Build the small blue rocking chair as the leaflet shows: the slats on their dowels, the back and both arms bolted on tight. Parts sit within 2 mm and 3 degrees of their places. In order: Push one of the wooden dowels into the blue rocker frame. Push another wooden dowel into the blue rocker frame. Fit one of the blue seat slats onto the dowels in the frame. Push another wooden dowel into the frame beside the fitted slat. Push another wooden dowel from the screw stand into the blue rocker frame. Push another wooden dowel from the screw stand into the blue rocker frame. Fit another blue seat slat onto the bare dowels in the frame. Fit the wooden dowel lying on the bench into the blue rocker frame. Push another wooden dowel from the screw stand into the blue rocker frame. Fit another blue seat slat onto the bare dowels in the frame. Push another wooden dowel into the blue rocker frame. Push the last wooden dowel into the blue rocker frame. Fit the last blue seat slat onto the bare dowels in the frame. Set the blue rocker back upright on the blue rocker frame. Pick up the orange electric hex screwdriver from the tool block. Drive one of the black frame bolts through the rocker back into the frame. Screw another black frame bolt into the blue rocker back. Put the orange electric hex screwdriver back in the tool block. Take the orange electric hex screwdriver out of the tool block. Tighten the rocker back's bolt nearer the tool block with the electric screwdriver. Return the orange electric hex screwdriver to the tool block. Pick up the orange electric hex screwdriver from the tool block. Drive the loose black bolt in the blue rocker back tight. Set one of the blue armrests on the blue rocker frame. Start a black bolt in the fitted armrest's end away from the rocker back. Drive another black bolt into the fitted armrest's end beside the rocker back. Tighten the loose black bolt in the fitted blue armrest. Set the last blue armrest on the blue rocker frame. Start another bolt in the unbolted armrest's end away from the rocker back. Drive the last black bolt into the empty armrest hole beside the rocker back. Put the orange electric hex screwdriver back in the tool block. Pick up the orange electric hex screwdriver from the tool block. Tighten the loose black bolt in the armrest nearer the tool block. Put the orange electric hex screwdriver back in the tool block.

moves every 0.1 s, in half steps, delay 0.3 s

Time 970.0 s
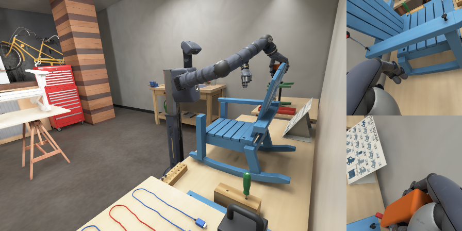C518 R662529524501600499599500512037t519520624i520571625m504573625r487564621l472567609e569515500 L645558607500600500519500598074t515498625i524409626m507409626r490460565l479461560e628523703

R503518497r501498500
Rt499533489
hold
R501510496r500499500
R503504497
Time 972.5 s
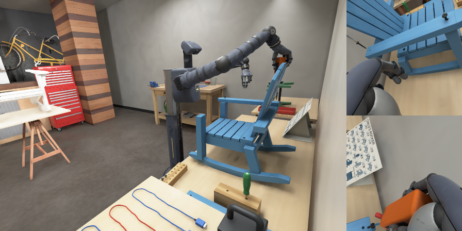C518 R664519521499600499599501512037t518520624i520571626m504573626r487564621l472567609e572509506 L646558606500600500519500598074t515498625i524409626m507409626r490460565l479461560e628523703

L493470482500504500500
L483476455500510500500
L472496424500518500500
L466512404500524500500e535490414
L466516398500524500500e532490405
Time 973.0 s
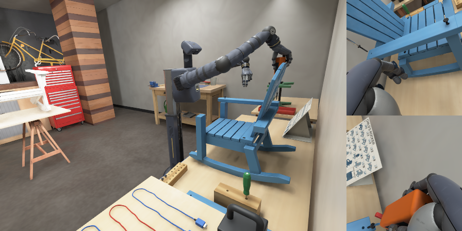C518 R664519522500600499599501512037t519520624i520571626m504573626r487564621l472567609e572509506 L644554602500600500523500597074t515498625i524409626m507409626r490460565l479461560e630521698

L464516400500524500500e528496401
L463514401499524499500e522502398
L463514401499524499500e515504397
L464514400499524499500e508504395
L466516401500522500500
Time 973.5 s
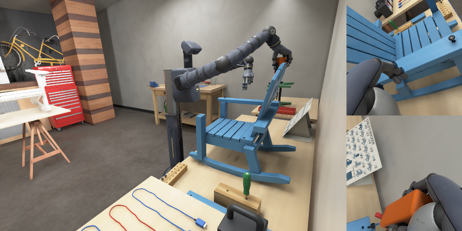C518 R664519521499600499599501512037t519520624i520571626m504573626r487564621l472567609e572509506 L635557576500600500544500590074t515498625i524409626m507409626r490460565l479461560e638519673

Rr500499500 L466516407500522500500
L474526432497516500500
L487536467497508500500
L497530492
L500512503
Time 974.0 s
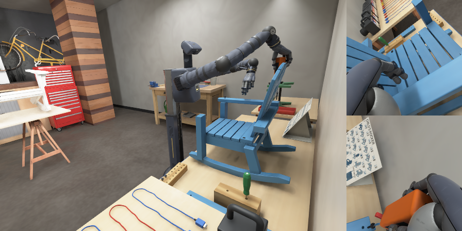C518 R664519521500600500599501512037t519520624i520571626m504573626r487564622l472567609e572509506 L627562551500600500561500580074t515498625i524409626m507409626r490460565l479461560e638523647

L500502503
hold
hold
hold
L517500489e497498483
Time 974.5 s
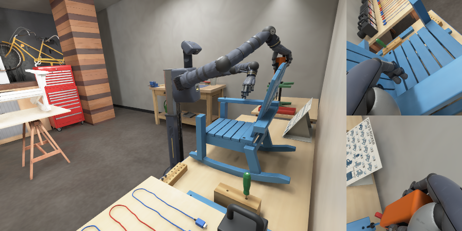C518 R664519521500600499599501512037t519520624i520571626m504573626r487564622l472567609e572509506 L627567550500600500561500579074t515498625i524409626m507409626r490460565l479461560e638525646

L535500476e493496467
L545502466
Rt499528492m501488496r501500500 L548504460
L548504460
L547504465
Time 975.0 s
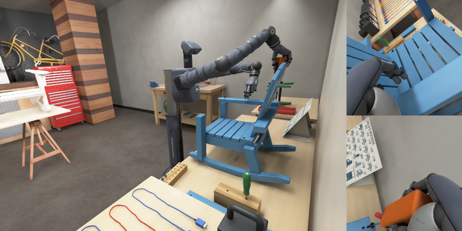C518 R664519521500600499599501512037t519520624i520571626m504573626r487564622l472567609e572509506 L633567546500600500561500579074t515498625i524409626m507409626r490460565l479461560e637525640

L535514476
L521526484
L510534493
L503534497
L496522499
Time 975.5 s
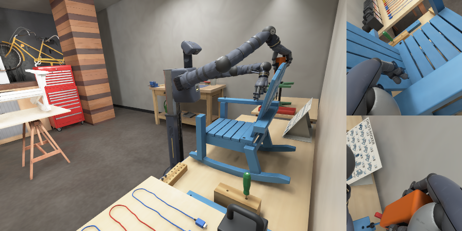C518 R664519521500600499599501512037t518520624i520571626m505573626r487564622l472567609e572509506 L643570537499600500561501579074t515498625i524409626m507409626r490460565l479461560e633529628

L494506497
L494498494
L493498493
L492500492
L493500493
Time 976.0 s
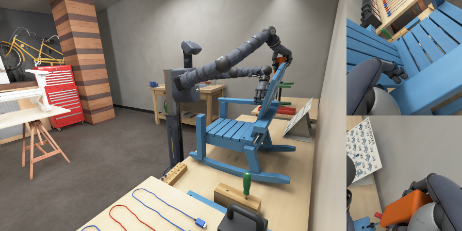C518 R664519521500600499599501512037t518520624i520571626m505573626r487564622l472567609e572509506 L643575536500600500561500579074t515498625i524409626m507409626r490460565l479461560e633532627

hold
Lt500499500
L503496506e501492504
L506490508e503488503
Rt500529492r500499500 L504476507
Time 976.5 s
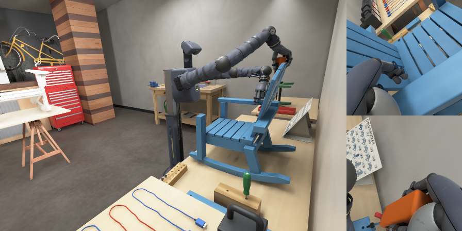C518 R664519521500600499599501512037t518520624i520571626m505573626r487564622l472567609e572509506 L642575535500600500561500579074t515498625i524409626m507409626r490460565l479461560e632532626

L500464503
L499460501
L497466500
Rr500501500 L499480501
hold
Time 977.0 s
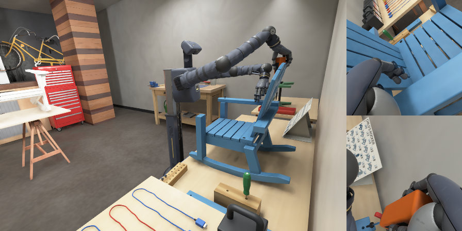C518 R664519521500600499599501512037t518520624i520571626m505573626r487564622l472567609e572509505 L643569536500600500561500579073t515497625i524409626m507409626r490460565l479461560e632528626

hold
Rr500499500
R499494501 L500498503
R497478503501500499500 L506488517
R497466503504500499500r501501500 L513478535
R499486504 L521472558e518482552
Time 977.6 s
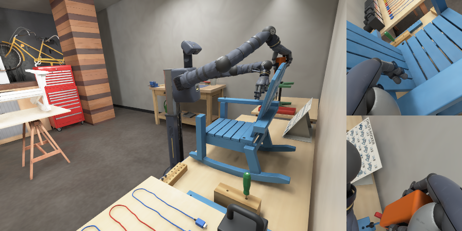C518 R664519521499600499599501512037t518520624i520571626m505573626r487564622l472567609e572509506 L643566536500600500561500579073t515497625i524409626m507409626r490460565l479461560e632527626

R499518504 L527476572
R499524501t500528492r500499499 L531496573
L530520566
L521526552
R499498501 L513520538
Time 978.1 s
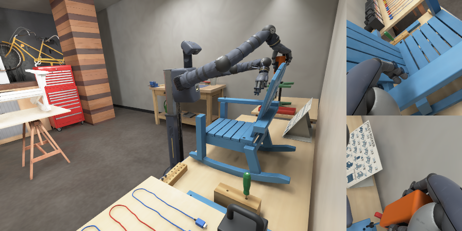C518 R664519522500600501599500512037t518520624i520571626m505573626r487565622l472567609e572509505 L649562551500600499561500579073t515497625i524409626m507409626r490460565l479461560e637525640

Rt500529492r501498500 L506512520
L501504507
hold
Rr500501500
hold
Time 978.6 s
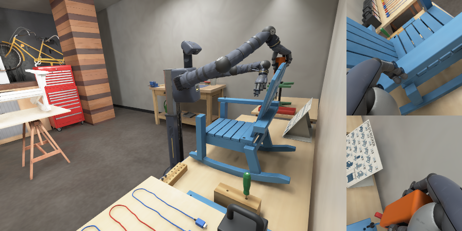C518 R664519522500600501599500512037t519520624i520571626m505573626r487564622l472567609e572509505 L652566559500600499561501579073t515497625i524409626m507409626r490460565l479461560e639528648

hold
R494504506499500501500t500528492r500499499
R490512510496500501500
R490512507e491502489
R494506503r501498500e493498493
hold
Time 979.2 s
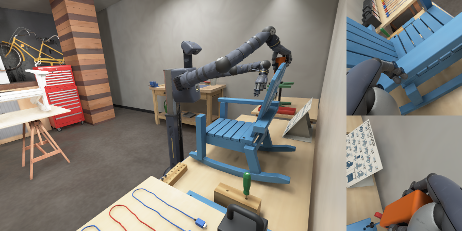C518 R663520522499600501599501512037t518520624i520571626m505573626r487564622l472567609e571510504 L653566559500600500561500579073t515497625i524409626m507409626r490460565l479461560e639528647

hold
Rt500529492r501500500
hold
hold
R500498500
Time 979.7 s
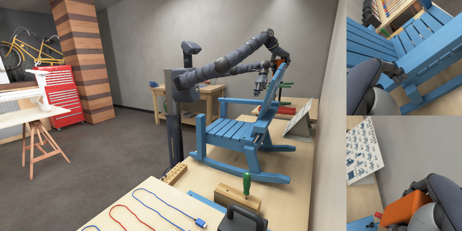C518 R662522523499600500599501512037t519520624i520571626m505573626r487564622l472567609e570510503 L652566559500600500561500579073t515497625i524409626m507409626r490460565l479461560e639528647

R501500501
R501502501
R500504500
R499506499
R497506500
hold
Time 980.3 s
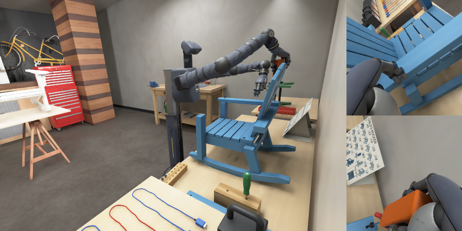C518 R663522523499600500599501512037t519520624i520571626m505573626r488565622l472567609e571511503 L653566559500600500561500579073t515497625i524409626m507409626r490460565l479461560e639528647

hold
hold
R497506503
R496516504
R494520503
R494518503
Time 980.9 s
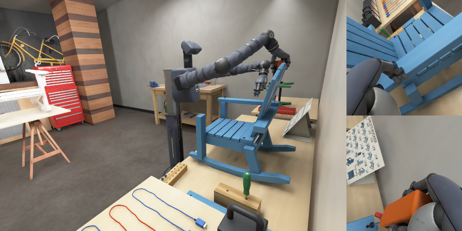C518 R663524523499600500599501512037t519520624i520571626m505573626r488565622l472567609e570512502 L653566559500600500561500579073t515497625i524409626m507409626r490460565l479461560e639528647

R496518501
R499518501
R499514501
R499514501
R500516497
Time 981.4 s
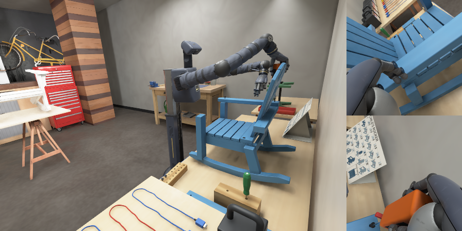C518 R662529523500600499599500512037t519520624i520571626m505573626r488564622l472567609e569515500 L652566559500600500561500579073t515497625i524409626m507409626r490460565l479461560e639528647

hold
Rt501530491r500499500
R501516499
hold
Rt501531490i500483495
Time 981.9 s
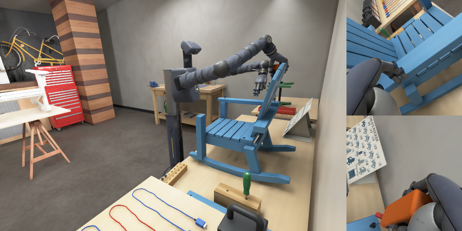C518 R662529523501600499599499512037t518520624i520571625m505573625r488564622l472567609e569515499 L652566559500600500561500579073t515497625i524409626m507409626r490460565l479461560e639528647

R503508497
R503500497
R501500499t501533489i500482495m499487496
hold
Rm500487496
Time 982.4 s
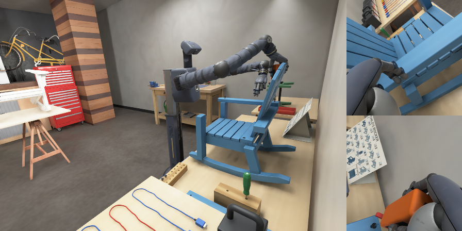C518 R662530523500600499599500512037t519520624i521571625m505573625r487564622l472567609e569515500 L652566559500600500561500579073t515497625i524409626m507409626r490460565l479461560e639528647

Rt500532490r500501500
hold
Rt500530491i499483496m500488497
R503506494r500499500
R506514492t499529492i499484496
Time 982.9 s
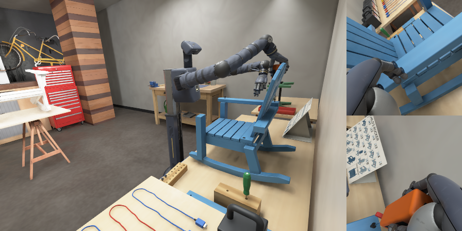C518 R662529523500600499599500512037t519520624i521571625m505573625r487564622l472567609e569515500 L652566559500600500561500579073t515497625i524409626m507409626r490460565l479461560e639528647

R506518492t499528492
Rr501500500
Rr501501500
Rt499529491i500483495
R504518499t499530491i500482495r500499500
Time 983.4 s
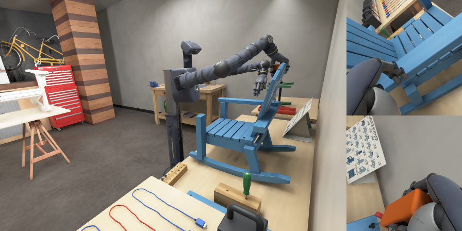C518 R662530522500600500599500512037t519520624i520571626m504573625r487564622l472567609e569516500 L652566559500600499561500579073t515497625i524409626m507409626r490460565l479461560e639528647

R503518497
R503518497t500532490m500487496r500498500
Ri500482495r501500500
hold
R503518497i500481495r500501500
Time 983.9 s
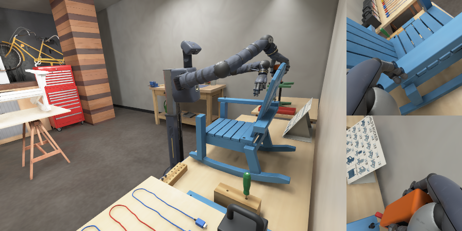C518 R662530522500600500599500512037t519520624i520571625m504573625r487564622l472567609e569516500 L652566559500600499561500579073t515497625i524409626m507409626r490460565l479461560e639528647

R503518497
R503518497t499533490r500499500
hold
R503520497
hold
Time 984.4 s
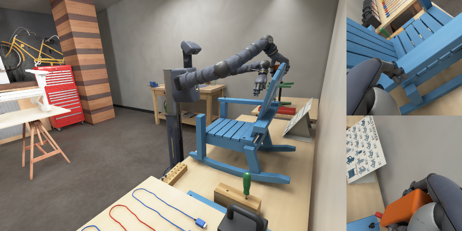C518 R662530522500600500599500512037t519520624i520571625m504573625r487564622l472567609e569516500 L652566559500600499561500579073t515497625i524409626m507409626r490460565l479461560e639528647

hold
hold
R504520496t500532490i500482495r501500500
hold
hold
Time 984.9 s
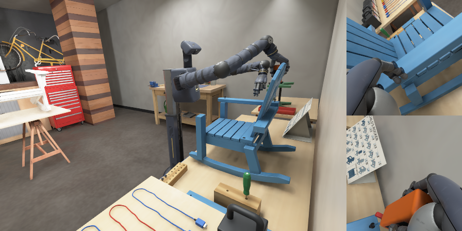C518 R662530522500600500599500512037t519520624i520571625m504573625r487564622l472567609e569516500 L652566559500600499561500579073t515497625i524409626m507409626r490460565l479461560e639528647

R503520497
hold
hold
R504520496
hold
